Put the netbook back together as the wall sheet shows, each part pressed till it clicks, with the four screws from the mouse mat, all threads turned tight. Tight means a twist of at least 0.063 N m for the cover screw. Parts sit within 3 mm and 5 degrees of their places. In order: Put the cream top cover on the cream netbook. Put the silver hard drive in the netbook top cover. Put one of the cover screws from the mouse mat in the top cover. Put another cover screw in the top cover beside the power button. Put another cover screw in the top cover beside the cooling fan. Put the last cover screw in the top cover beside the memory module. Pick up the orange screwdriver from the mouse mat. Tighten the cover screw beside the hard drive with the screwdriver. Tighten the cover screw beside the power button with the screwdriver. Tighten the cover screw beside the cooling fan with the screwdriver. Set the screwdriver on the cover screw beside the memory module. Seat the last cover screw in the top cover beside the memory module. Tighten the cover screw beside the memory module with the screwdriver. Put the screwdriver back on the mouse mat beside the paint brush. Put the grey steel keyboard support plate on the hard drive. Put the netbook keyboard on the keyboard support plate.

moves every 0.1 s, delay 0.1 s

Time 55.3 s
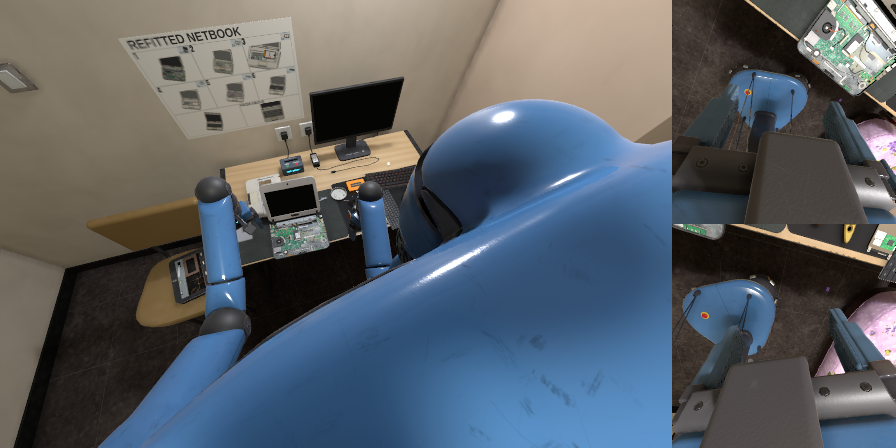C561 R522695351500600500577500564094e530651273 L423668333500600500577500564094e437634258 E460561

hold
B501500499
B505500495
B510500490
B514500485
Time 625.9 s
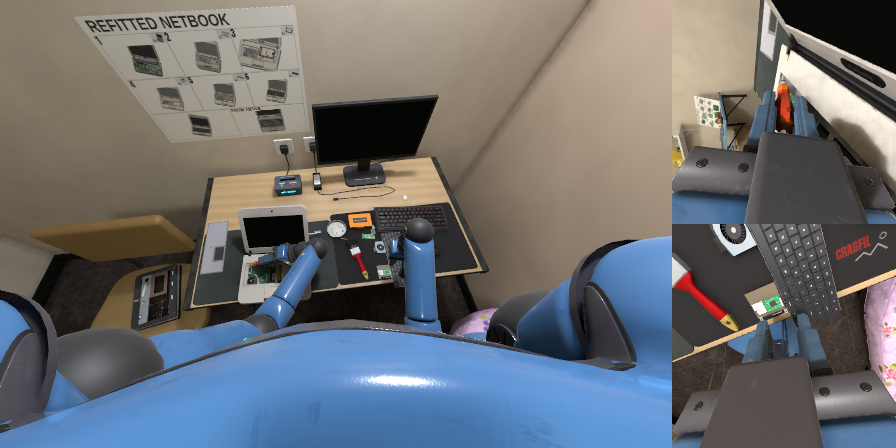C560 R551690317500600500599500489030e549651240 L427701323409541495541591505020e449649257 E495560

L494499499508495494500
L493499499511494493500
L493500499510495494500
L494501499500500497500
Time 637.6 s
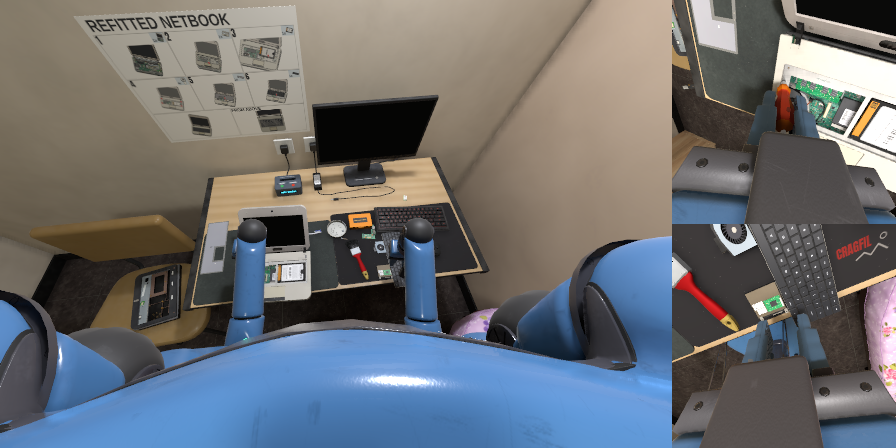C560 R551690317500600500599500489030e549651240 L418691319463593498593538506020e442651242 E495560

hold
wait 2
L499499500
L498500500
hold
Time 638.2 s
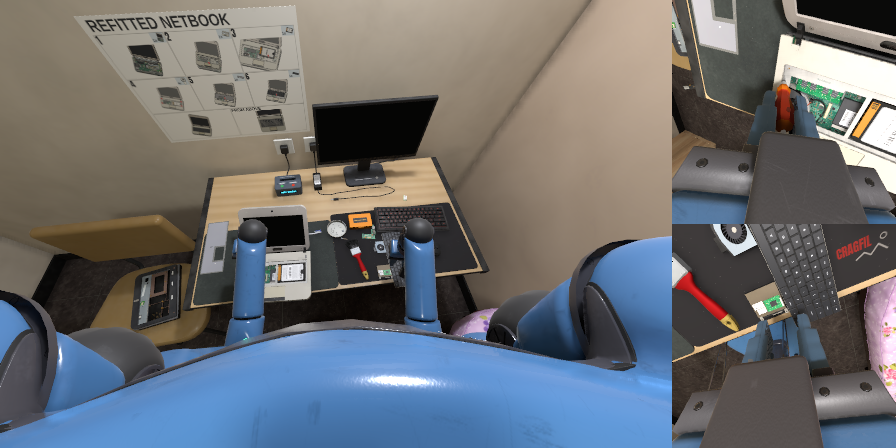C560 R551690317500600500599500489030e549651240 L418691319463593498593538505020e442651242 E495560

hold
L499501500
hold
L499502499
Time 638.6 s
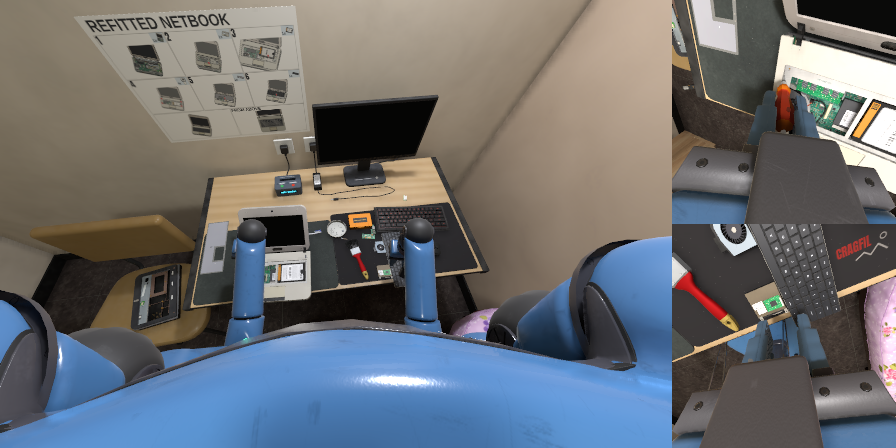C560 R551690317500600500599500489030e549651240 L417692319463593498593537505020e442651242 E495560

hold
hold
L499502500
hold
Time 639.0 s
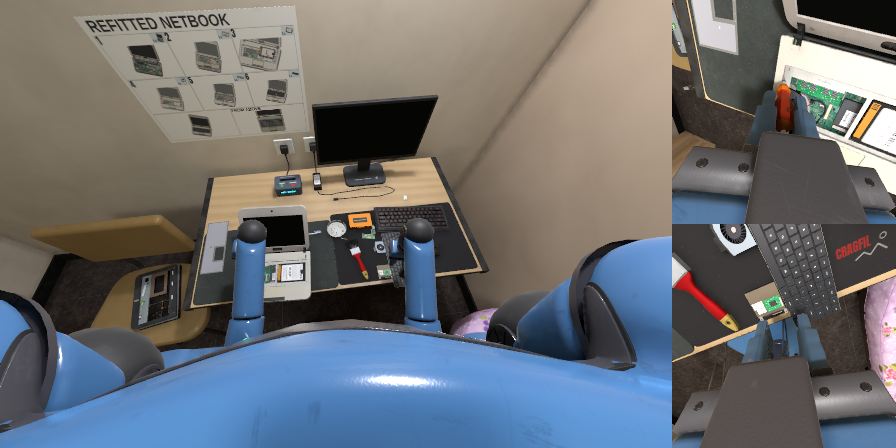C560 R551690318500600500599500489030e549651240 L417692320463593499593537506020e442651242 E495560

hold
hold
L499501499500500498500
L498500499500500496500
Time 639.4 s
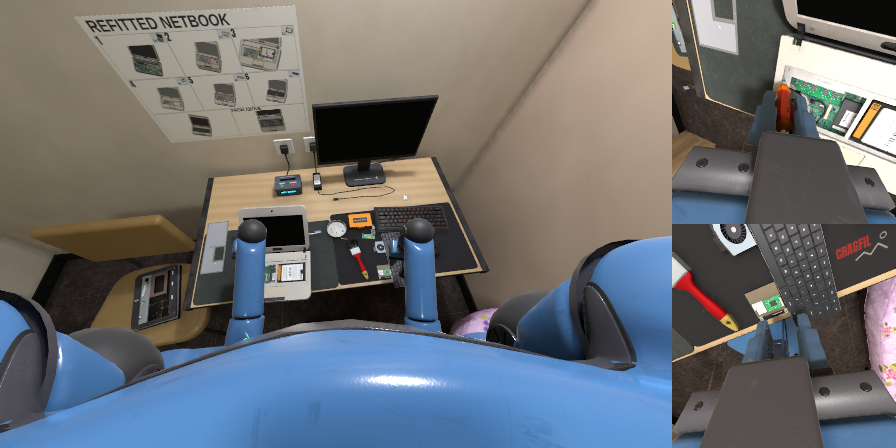C560 R551690318500600500599500489030e549651240 L417692320463593498593537506020e442651242 E495560

L498500499500500496500
L498500499500500496500
L498500499500500495500
L499500499499500495500
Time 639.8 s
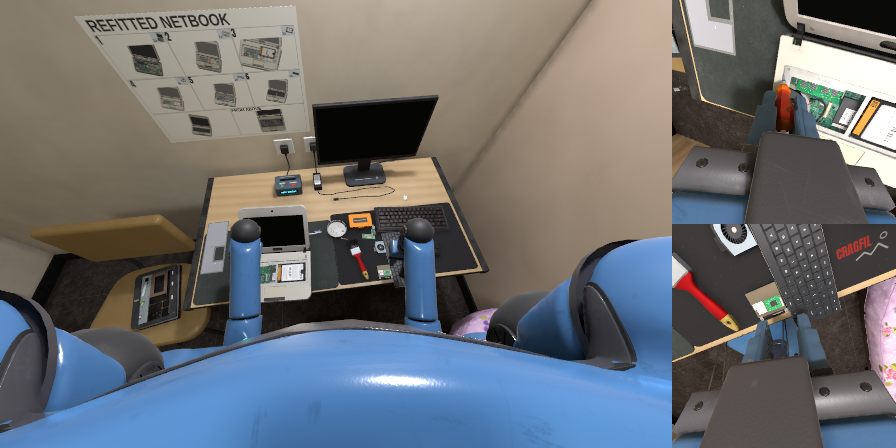C560 R551690318500600500599500489030e549651240 L417691319469595499595531506020e442651242 E495560

L499500500499500496500
L499500500500500497500
hold
hold
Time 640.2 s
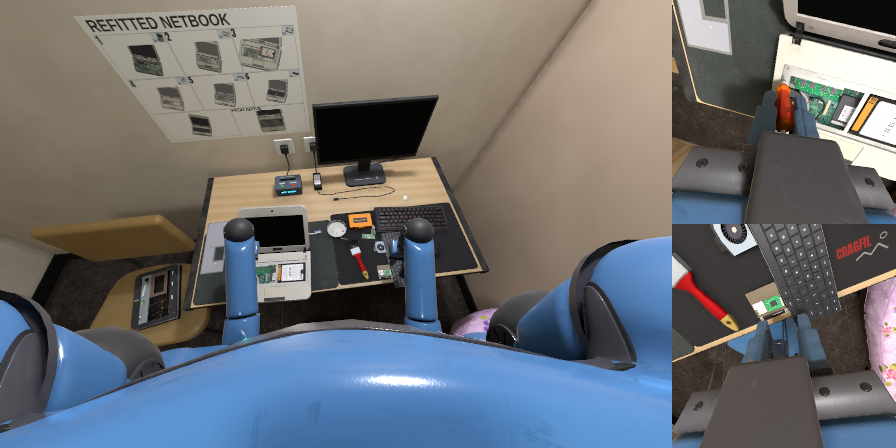C560 R551690317500600500599500489030e549651240 L416691319474596499596526505020e441651242 E495560

L502500500500500502500
L503500500500500504500
L503500500499500506500
L502500500499499507500
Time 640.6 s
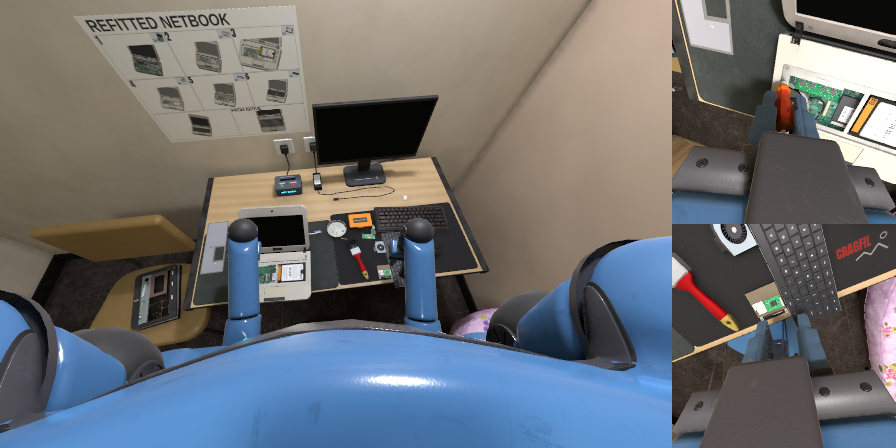C560 R551690317500600500599500489030e549651240 L417691319469595499595531505020e442651242 E495560

L502500501500500507500
L501501501500500505500
L500502500500500503500
hold
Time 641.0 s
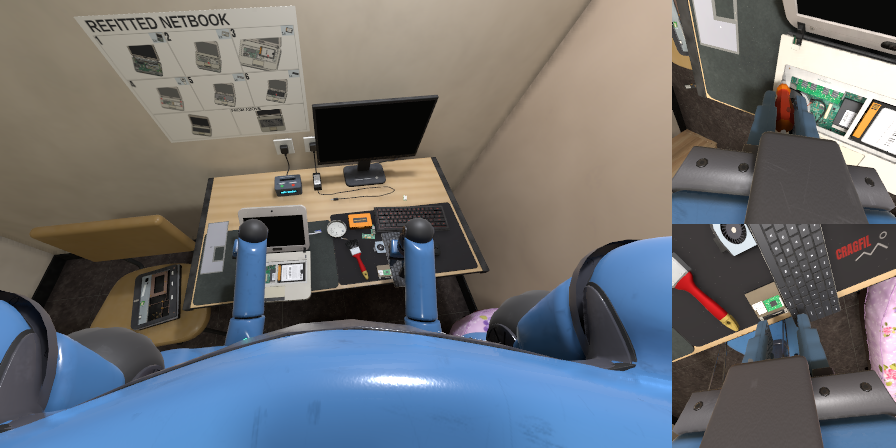C560 R551690318500600500599500489030e549651240 L418691319461592498592539506020e442651242 E495560

L499502499
hold
hold
L498501500500500499500
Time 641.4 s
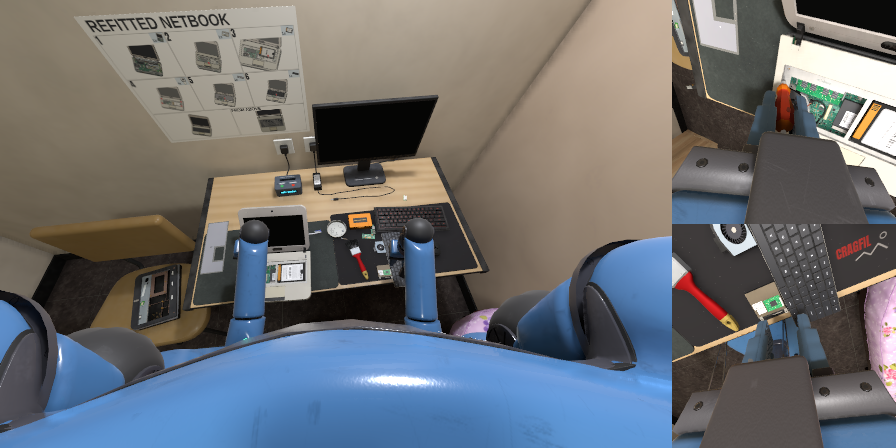C560 R551690318500600500599500489030e549651240 L418692319461592498592539505020e442651242 E495560

L498500500500500498500
L497500500500500496500
L497499499500500494500
L497499499500500494500
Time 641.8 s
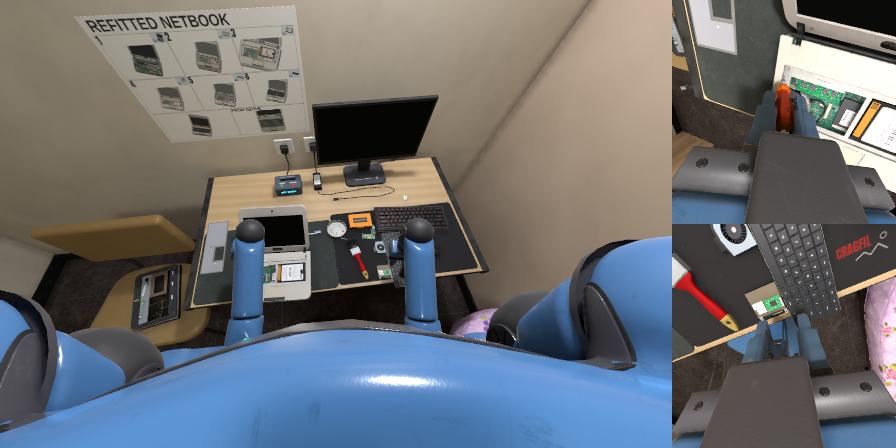C560 R551690318500600500599500489030e549651240 L417692319466594498594534505020e442651242 E495560

L497499500500500494500
L497498500501500493500
L497498500501500494500
L498499500500500496500
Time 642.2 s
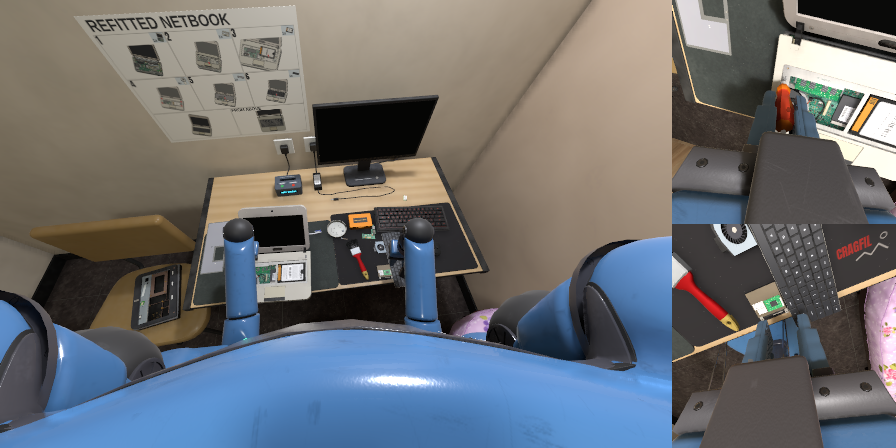C560 R551690317500600500599500489030e549651240 L416691319475597499597525506020e441651242 E495560

hold
hold
hold
L499498499500500499500
L498497499500500497500
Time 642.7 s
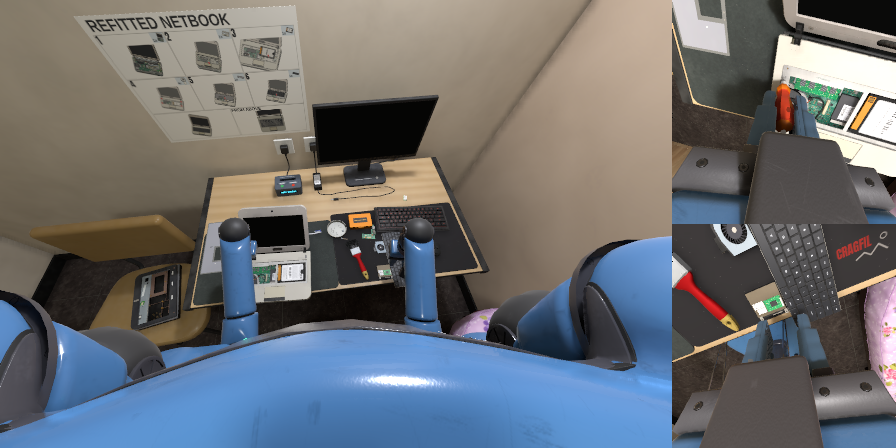C560 R551690317500600500599500489030e549651240 L416691319478597499597523506020e441651243 E495560

L497495499501500495500
L496493499503500493500
L494491497505500491500
L493490495506500489500
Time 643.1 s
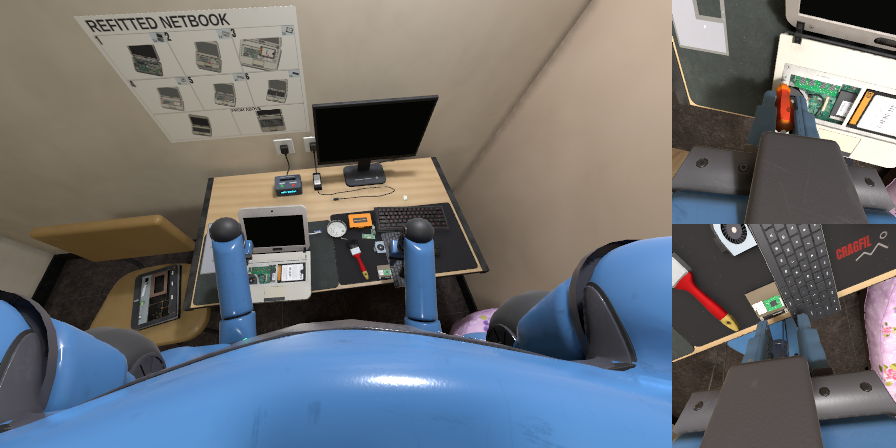C560 R551690317500600500599500489030e549651240 L414689319485599501599515506020e441651243 E495560

L494490496505501491500
L496493497504501494500
L498497499502500497500
L499499500
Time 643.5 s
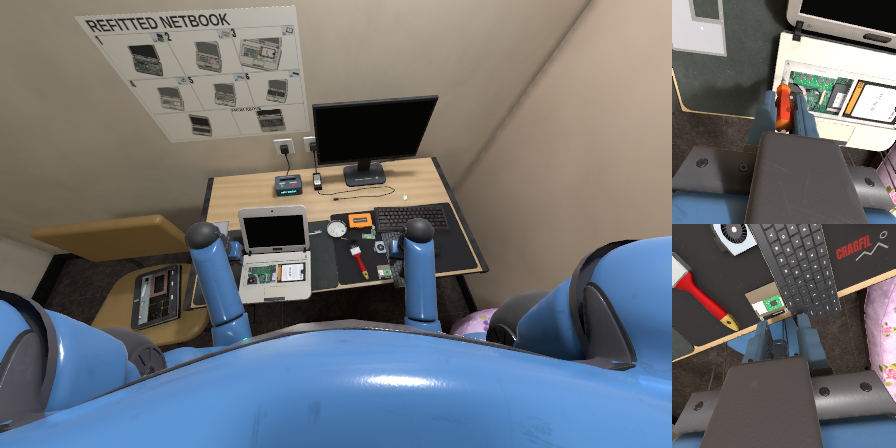C560 R551690318500600500599500489030e549651240 L412685317498600509600501506020e441651241 E495560

hold
hold
B500503500
B500511500
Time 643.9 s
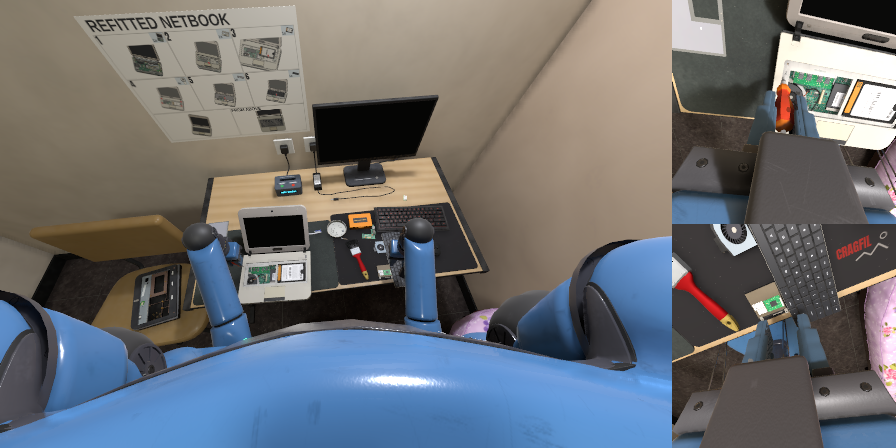C560 R551690317500600500599500489030e549651240 L411685317499600509600500506020e441651241 E495560

B500522500
B501533500
B501542500
B501548500
